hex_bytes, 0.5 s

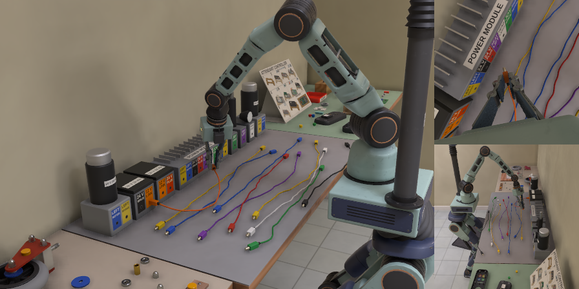R -32 581 1491, -9 93 37, 97 1 22, 12. Base. Camera 661, -1 33 95, 100 3 0

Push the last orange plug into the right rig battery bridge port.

5415016A59A57F33FAFFF800800800
